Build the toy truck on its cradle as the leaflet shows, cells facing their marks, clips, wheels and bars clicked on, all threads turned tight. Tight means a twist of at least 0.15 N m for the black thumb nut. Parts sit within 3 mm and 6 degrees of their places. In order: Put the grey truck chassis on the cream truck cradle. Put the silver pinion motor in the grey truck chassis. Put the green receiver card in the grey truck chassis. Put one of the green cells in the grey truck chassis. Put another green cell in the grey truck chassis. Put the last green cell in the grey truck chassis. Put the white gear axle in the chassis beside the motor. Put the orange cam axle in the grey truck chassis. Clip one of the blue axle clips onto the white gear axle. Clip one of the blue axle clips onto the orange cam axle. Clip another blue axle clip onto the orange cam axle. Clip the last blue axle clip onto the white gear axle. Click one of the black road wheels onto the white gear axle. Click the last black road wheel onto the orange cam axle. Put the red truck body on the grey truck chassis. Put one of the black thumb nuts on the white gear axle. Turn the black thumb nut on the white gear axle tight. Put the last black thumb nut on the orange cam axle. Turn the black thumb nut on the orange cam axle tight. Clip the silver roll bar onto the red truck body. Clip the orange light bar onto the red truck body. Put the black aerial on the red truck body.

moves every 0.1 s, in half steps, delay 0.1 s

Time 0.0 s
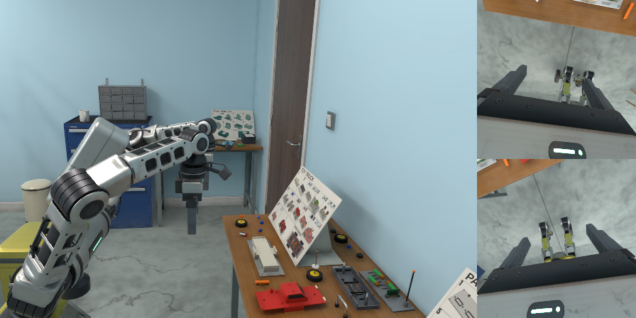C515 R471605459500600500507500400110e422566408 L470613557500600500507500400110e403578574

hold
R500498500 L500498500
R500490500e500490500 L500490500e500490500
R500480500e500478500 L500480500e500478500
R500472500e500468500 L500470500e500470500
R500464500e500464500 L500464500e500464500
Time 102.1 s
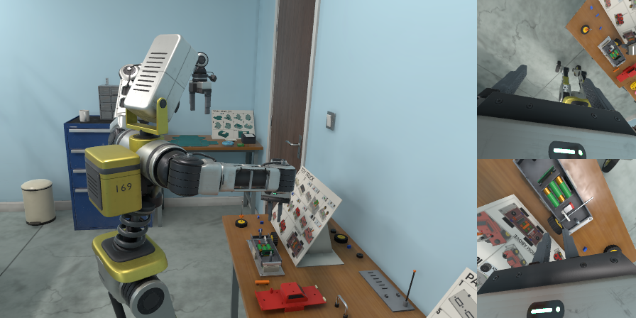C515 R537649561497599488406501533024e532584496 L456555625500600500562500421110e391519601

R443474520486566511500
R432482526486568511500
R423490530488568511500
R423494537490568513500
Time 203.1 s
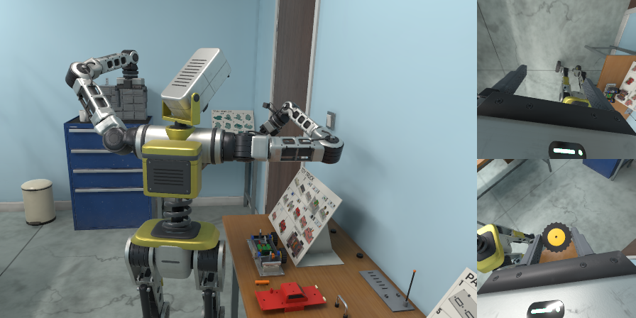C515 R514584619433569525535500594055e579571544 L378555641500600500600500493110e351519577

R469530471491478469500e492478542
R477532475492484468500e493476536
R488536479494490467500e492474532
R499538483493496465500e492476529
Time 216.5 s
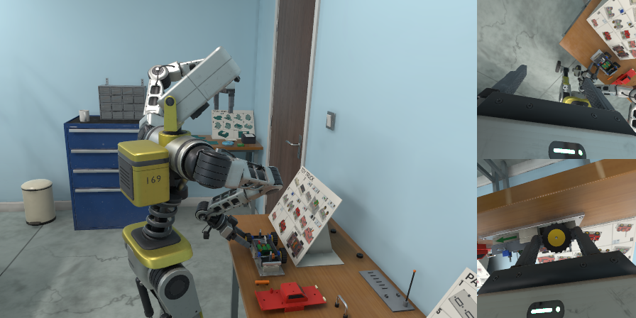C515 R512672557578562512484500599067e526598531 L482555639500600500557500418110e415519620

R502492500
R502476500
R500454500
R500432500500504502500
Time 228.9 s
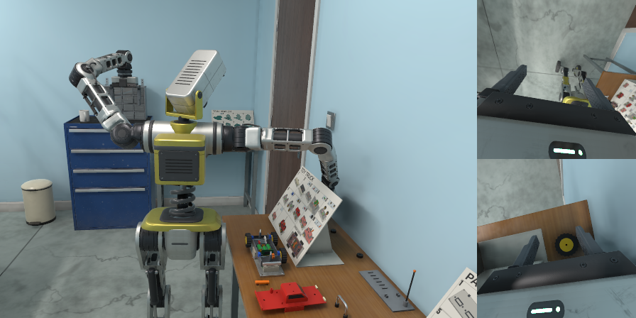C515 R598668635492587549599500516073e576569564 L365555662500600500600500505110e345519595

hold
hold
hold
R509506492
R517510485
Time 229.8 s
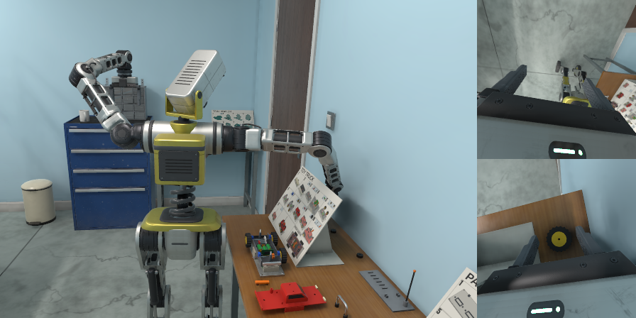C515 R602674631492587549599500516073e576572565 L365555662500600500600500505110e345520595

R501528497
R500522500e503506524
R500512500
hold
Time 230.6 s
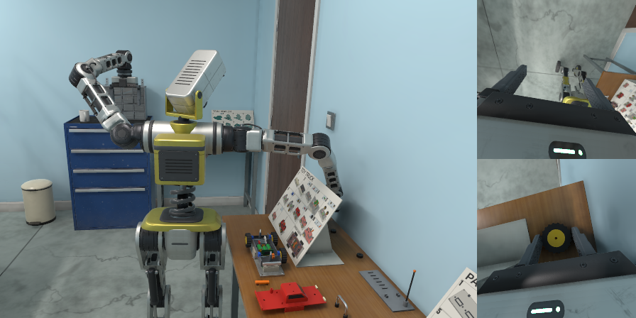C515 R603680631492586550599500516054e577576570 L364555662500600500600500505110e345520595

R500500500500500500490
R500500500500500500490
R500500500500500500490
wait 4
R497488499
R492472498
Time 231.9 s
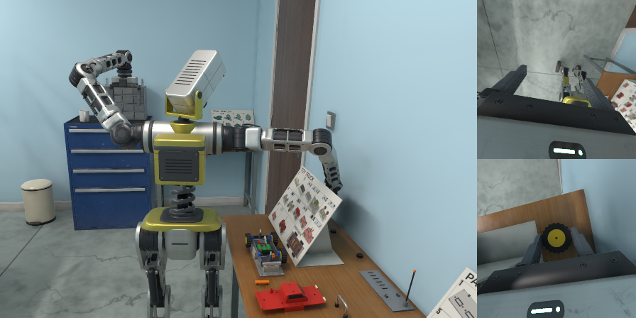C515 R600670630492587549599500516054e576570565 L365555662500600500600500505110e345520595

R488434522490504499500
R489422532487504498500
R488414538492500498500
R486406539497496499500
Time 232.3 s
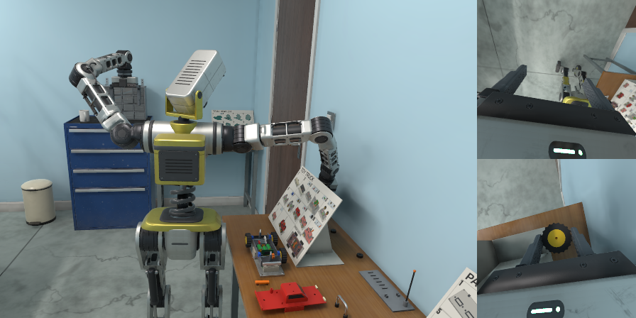C515 R598654635494590543599500514054e575559564 L365555662500600500600500505110e345519595

R483400534511488503500
R480398529526478508500
R475394525538470512500e488520435
R472392520546466514500e491540435
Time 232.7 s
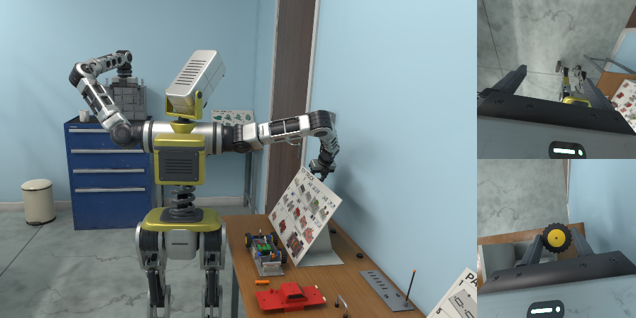C515 R594632642486584552597500526054e572552559 L364555662500600500600500505110e345520595

R468394517545464517500e494540457
R460396515539464518500e500538477
R445406513527464516500
R431420510516466511500
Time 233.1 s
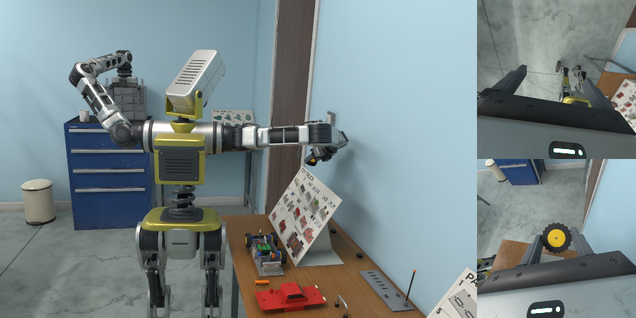C515 R587611645463564567588500548054e571560548 L365555662500600500600500505110e345519595

R427438507506472506500
R435454505501478502500
R454470502500484500500
R472482501500490500500
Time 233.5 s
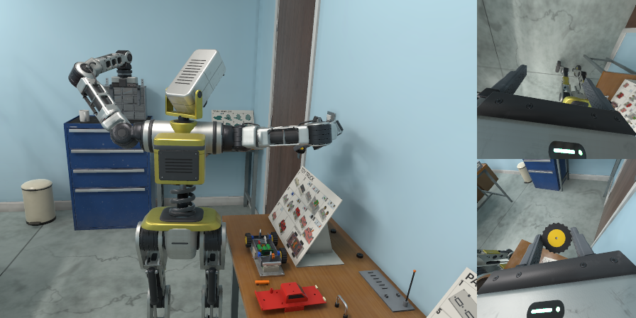C515 R572597647446557561575500566054e570559548 L364555662500600500600500505110e345519595

R487492501
R496498500500498500500
R500500500
hold
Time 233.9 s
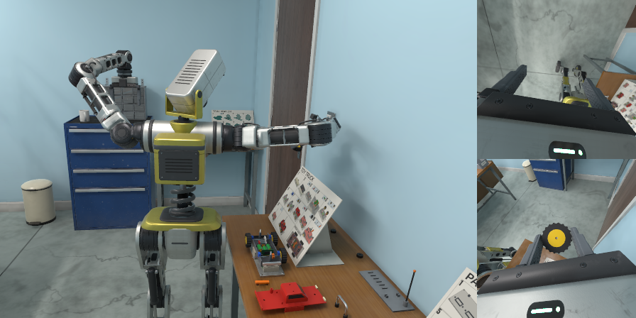C515 R568594647443557559572500570054e571559549 L364555662500600500600500505110e345519595

hold
R497502502
R489508505496496498500e503510505
R475514506494492494500e507518512
R461520513493490493500e508520514
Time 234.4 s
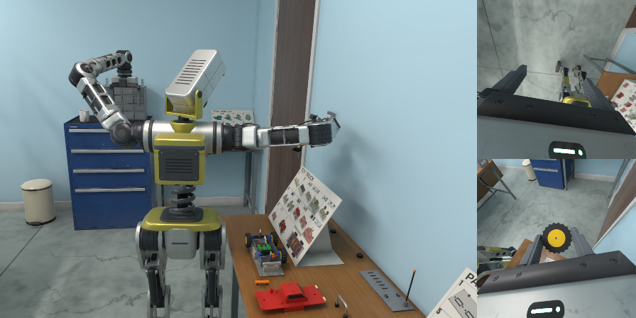C515 R567595647443559557571500571054e571559549 L364555662500600500600500505110e345519595

R447526514491486489500e512522523
R435526517487482487500e516532533
R426526517485480483500e516532542
R421524516486478481500e517536551
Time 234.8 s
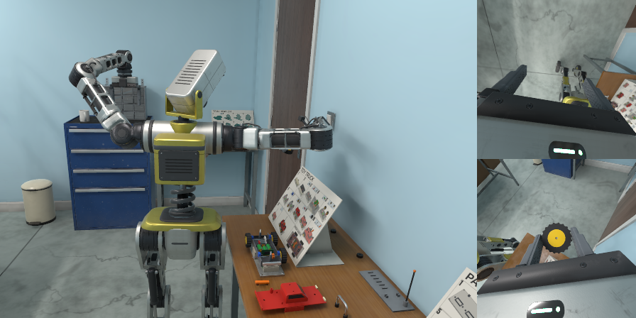C515 R558599650442565548564500577054e573565554 L365555662500600500600500505110e345519595

R421518516486478478500e516532561
R422514515485480476500e515524570
R425510511484482474500e510518576 Le503502501
R430502508485484472500e507506580
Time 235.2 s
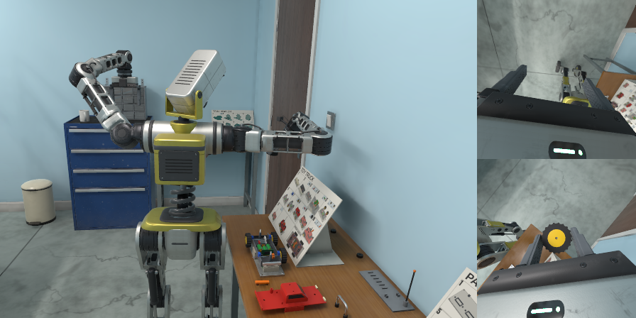C515 R538605654448581529549500587054e577572567 L365555662500600500600500505110e345520595

R438498506485486472500
R445494506487490471500e494484586
R454488505486494469500e489468585 Le499496498
R464482506486498469500e483456579
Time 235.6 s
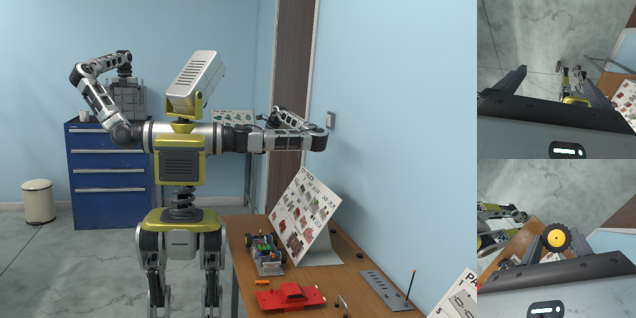C515 R524604655466593515540500592054e577571586 L365555662500600500600500505110e345519595

R473472505486502466500e476440576
R483470506489504471500e475442558
R491472505489506479500e477452542
R498474504491506482500e478456533
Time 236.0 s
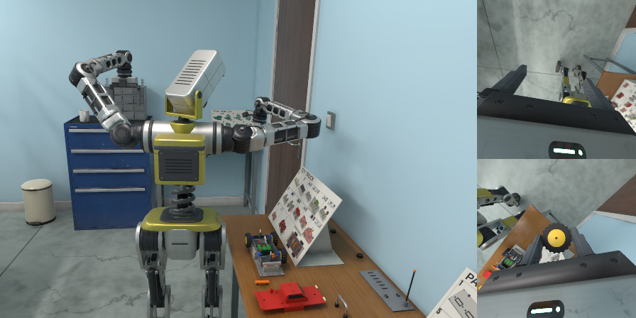C515 R518600656486599507540500591054e572560601 L364555662500600500600500505110e345519595

R500476504493506485500e483464522
R499480503495504491500e486476516
R501488502497502495500e493486507
hold
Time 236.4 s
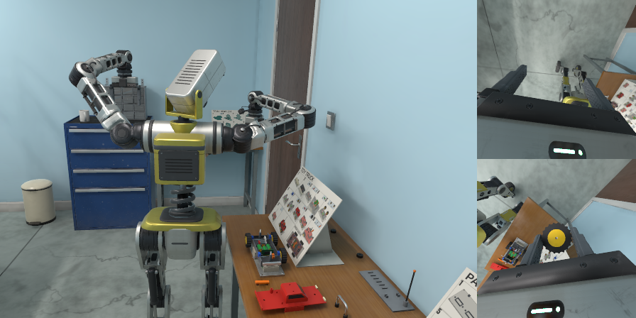C515 R518595657499600501545500589054e568552606 L365555662500600500600500505110e345519595

hold
hold
B498500498
B491500494
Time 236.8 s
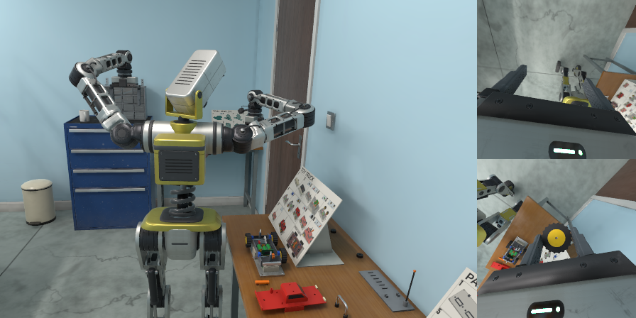C515 R518594657500600500545500589054e568552607 L365555662500600500600500505110e345519595

B481500487
B471501479
B462501473
L502498499 B454501468
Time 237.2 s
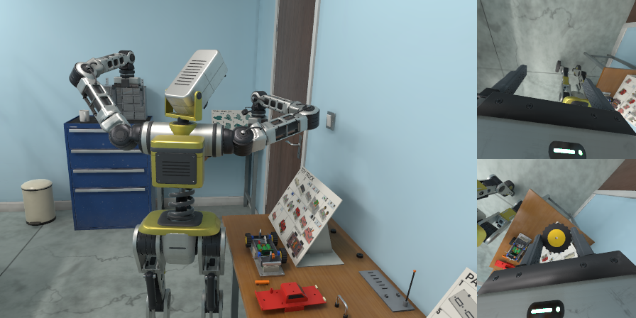C515 R523594644500600500549500587054e569552595 L370555657500600500600500500110e347519592

B448502463
B442502458
R500498497500502500500 B438502455
B435503454
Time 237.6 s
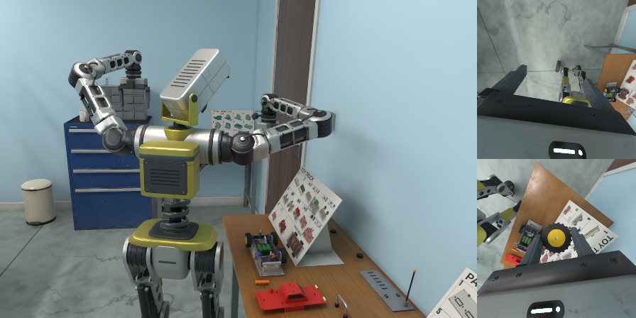C515 R532594610500600500560500580054e572552558 L382555641500600500599500488110e351519580

B434503453
B434503452
B436503453
B439503456
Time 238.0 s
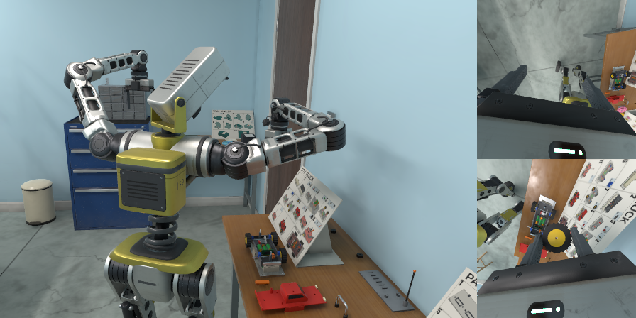C515 R538594568500600500571500570054e570552510 L394555620500600500596500473110e355519565

B443502459
L499502502 B448502463
B455501468
B464501474
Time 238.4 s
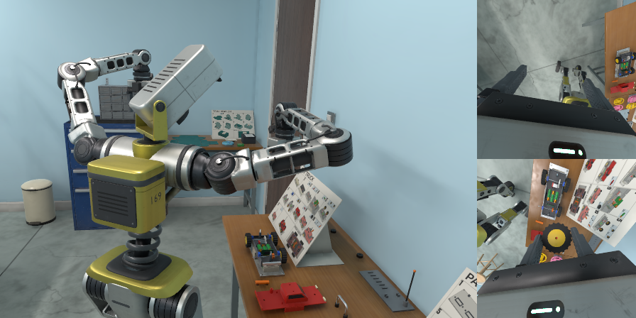C515 R538594532500600500579500561054e562552469 L401555601500600500592500462110e355519551

B473501480
R500502504 L500502504 B482500487
B491500494
B498500494
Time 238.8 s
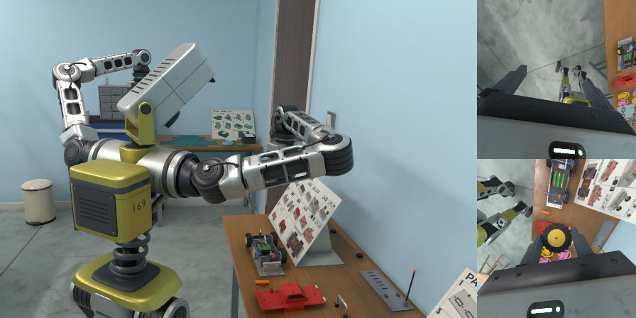C515 R536594516500600500583500556054e556552449 L403555593500600500590500457110e355519544

B501500484
R501500503 B501500469
R501500498 B500500455
R502500496 B499500444
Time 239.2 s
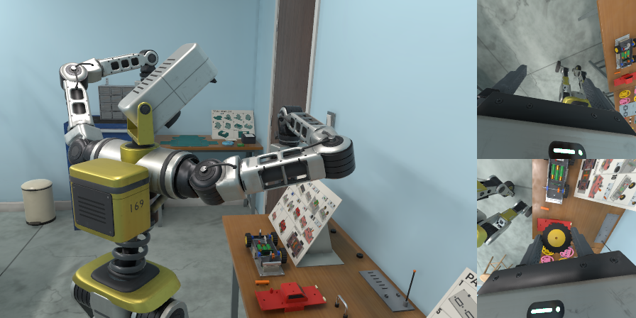C515 R538594511500600499585500552054e555551442 L410555595500600500588500452110e359519547

L503500499 B499500436
B499500431
B500500430
B500500432
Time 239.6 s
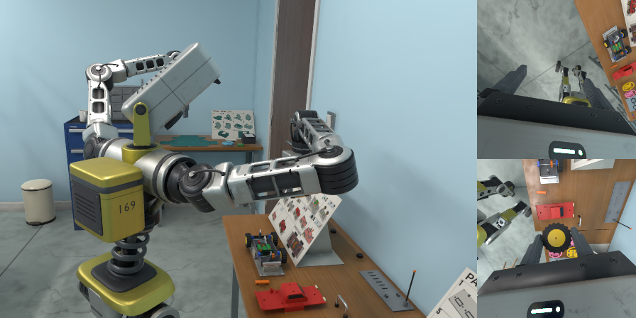C515 R546594486500600500595500532054e548552418 L439555595500600500575500434110e376519559

B500500436
B500500444
B500500455
B500500468
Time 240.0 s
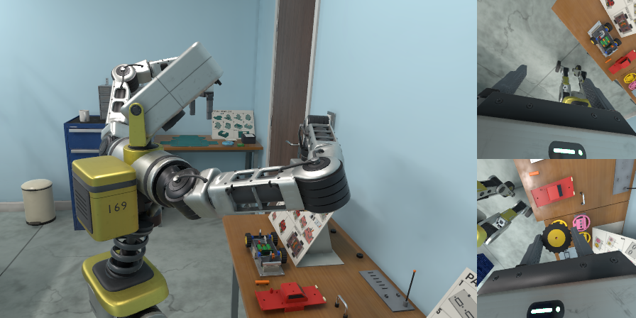C515 R548594463500600500599500514054e536552395 L463555591500600500562500421110e396519568

L498500502 B500500482
hold
R500500504 L496500502
hold
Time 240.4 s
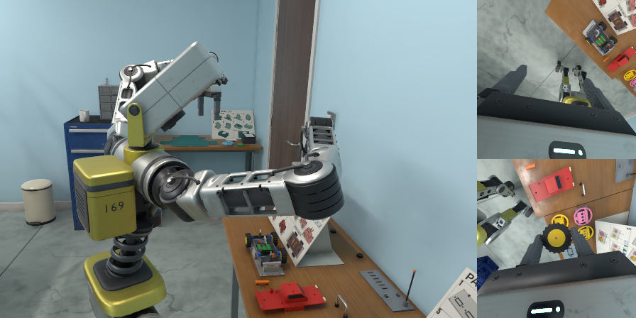C515 R548594458500600500600500509054e531552388 L469555589500600500558500419110e402519569

R500500500 L500500500
hold
hold
hold
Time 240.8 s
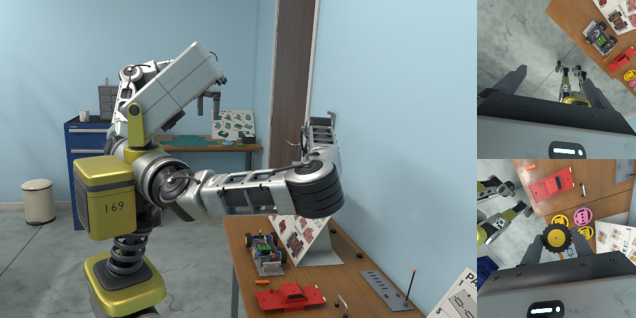C515 R548594458500600500600500509054e532552389 L468555590500600500558500419110e402519569

R494508506498494500500
R486518516494488500500
R475534530488478498500
R465548541484468496500
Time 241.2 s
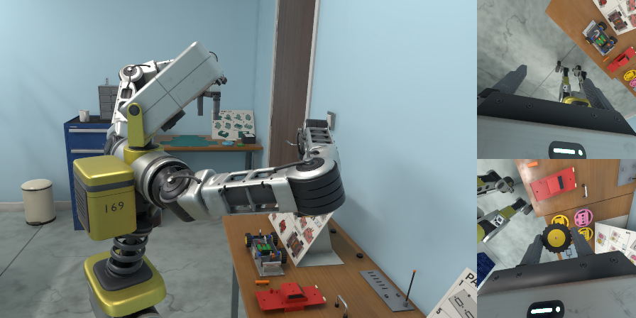C515 R545597460500600496599500516054e533551391 L468555589500600500558500419110e402519569

R457558551482462494500
R455564555480458494500
R455566557480456492500
R455564559480456488500e518488616
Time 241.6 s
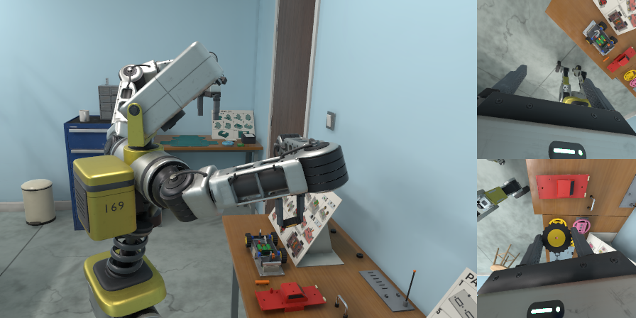C515 R536610472508598482589500545054e539547407 L468555590500600500558500419110e402519569

R455564559480456486500e508492628
R457566559482456484500
R461566561482456482500
R463564561482454480500
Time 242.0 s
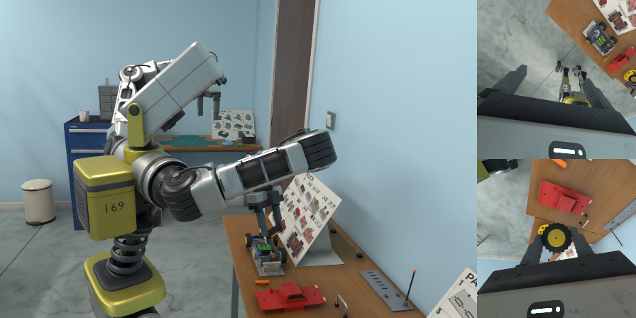C515 R526625485528592474569500572054e541547435 L468555590500600500558500419110e402519569

R463564563484454476500
R463566565486454474500
R465566567487454472500
R467564567489452468500
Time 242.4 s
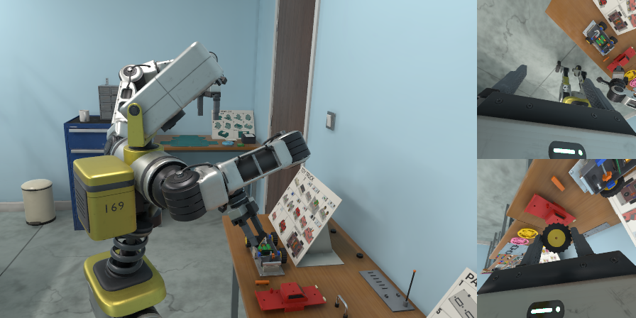C515 R518640499554581477539500592054e532554465 L468555590500600500558500419110e402519569

R469564567493452466500e432576589
R471566569495454466500e443602565
R475572568499456468500e447612543
R481572562501460470500e454610523
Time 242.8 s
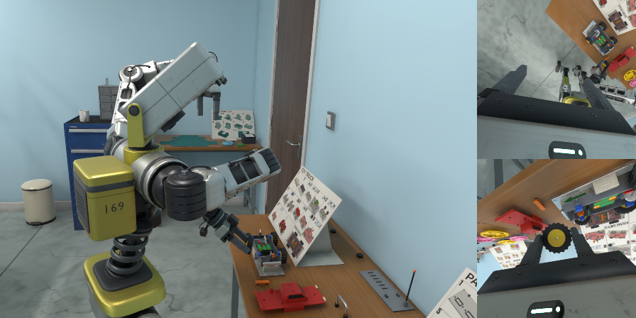C515 R511655515577563496505500600054e517571486 L468555590500600500558500419110e402519569

R493568548502470476500e466596505
R503564532502480484500e480580492
R512548516502490492500e494556486
R514530504500496498500e502532486
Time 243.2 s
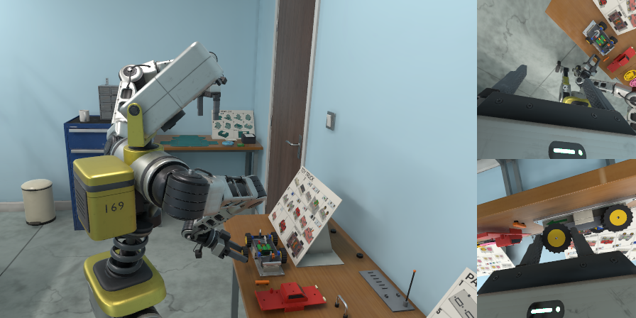C515 R509668524585551512486500599054e509593488 L468555590500600500558500419110e402519569

R510514498e506514490
R504504498
hold
hold
hold
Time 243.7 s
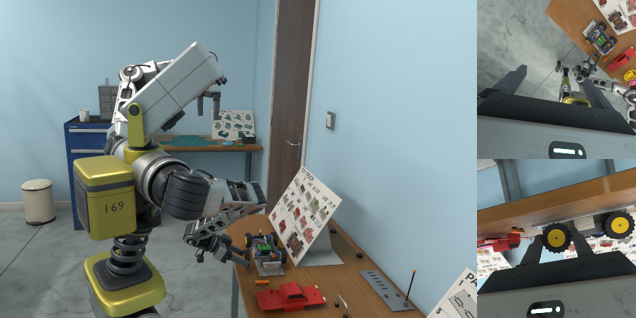C515 R511672524585550514484500599054e509597486 L468555590500600500558500419110e402519569

R506500502
R512502504e506510492
R514502504e510512488
R512502502e508510490
R506500502
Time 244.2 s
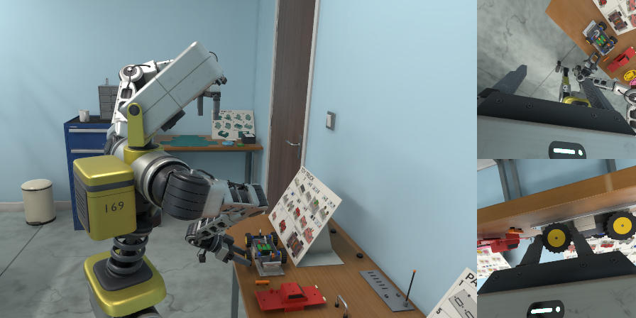C515 R512672525585550514484500599054e510598485 L468555590500600500558500419110e402519569

hold
hold
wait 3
R504498502
R506498502
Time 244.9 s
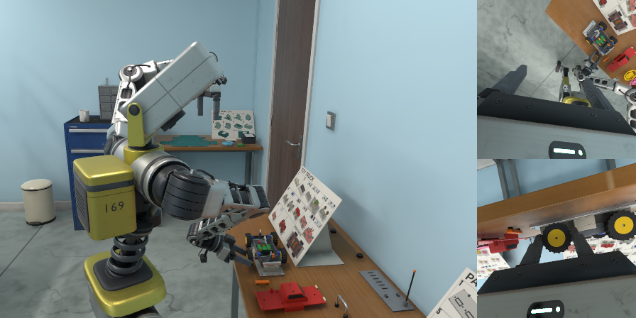C515 R513672525585550514484500599054e511599484 L468555590500600500558500419110e402519569

R508500502
R508500502
R510500502
R510500502
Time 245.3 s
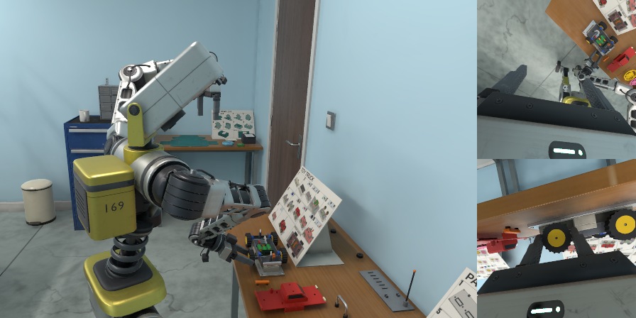C515 R515672526585550514484500599054e512598484 L468555590500600500558500419110e402519569

R510500502
R510500502
R510500500
R508500500
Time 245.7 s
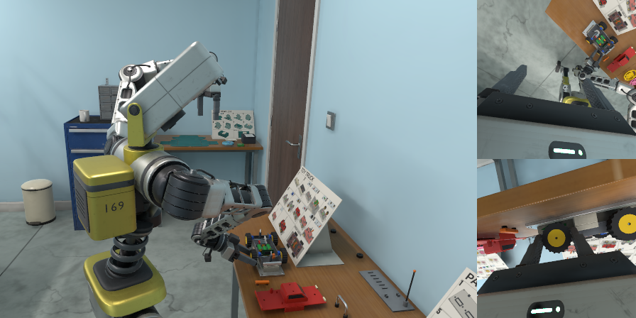C515 R517672526585550514484500599054e513598484 L468555590500600500558500419110e402519569

R508500502
R510500502
R510500502
R514500502
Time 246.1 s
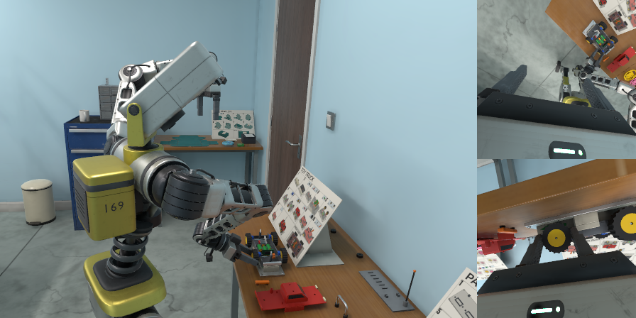C515 R518672526585550514484500599054e513597483 L468555589500600500558500419110e402519569

R516502502
R516502502
R518502502
R522502504
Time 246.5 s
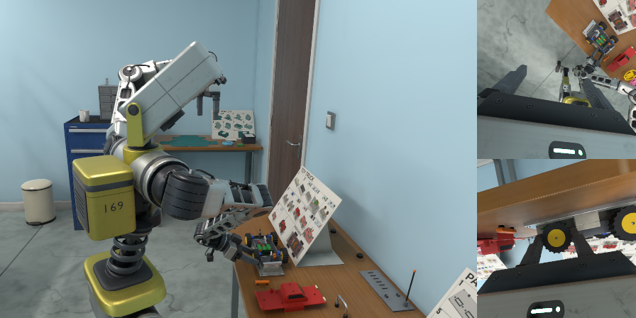C515 R519672527585551514484500599054e514597483 L468555589500600500558500419110e402519569

R526502504
R528504504
R532504505
R534504507
hold
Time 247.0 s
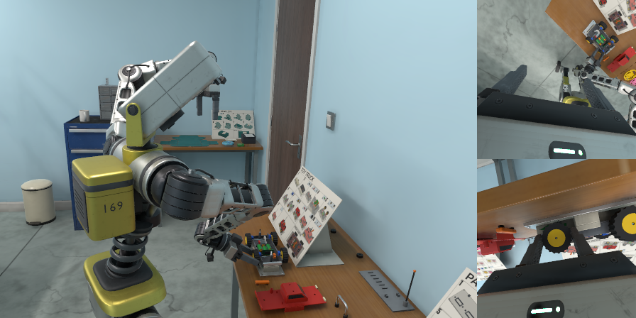C515 R519672527585551514483500599054e514597483 L468555589500600500558500419110e402519569

R502502502500500500500
R502500500502500498500
hold
hold
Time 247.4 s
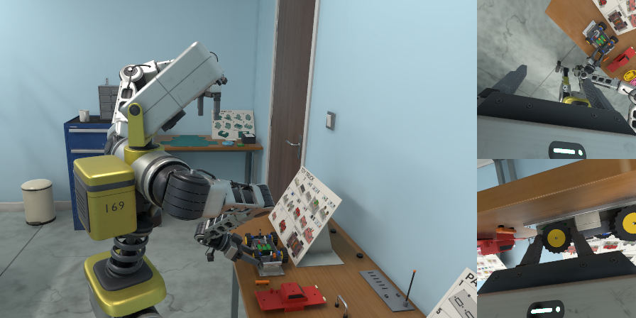C515 R519672527585551514484500599054e514597483 L469555590500600500558500419110e402519570

hold
hold
R500498500500500498500
R496498500
R494498500
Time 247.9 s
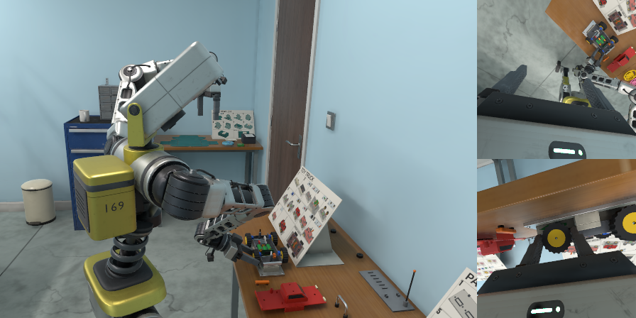C515 R519672527585551514484500599054e514597483 L469555590500600500558500419110e402519569

R492498500
R494500500500500498500
R496500500
hold
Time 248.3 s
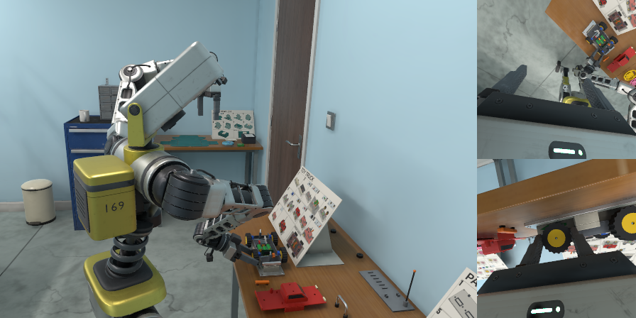C515 R519672526585550514484500599054e513598483 L469555590500600500558500419110e402519569

hold
hold
R498498500
hold
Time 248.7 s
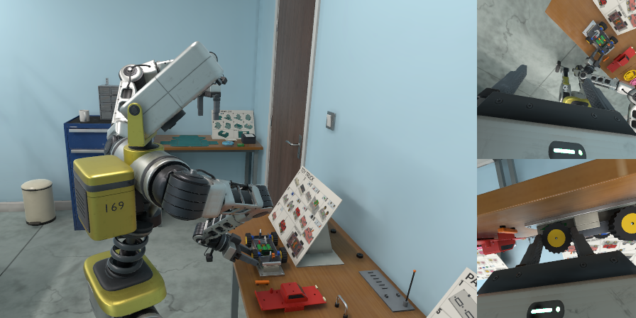C515 R518672526585550514484500599054e513598483 L469555590500600500558500419110e402519569

hold
hold
hold
hold
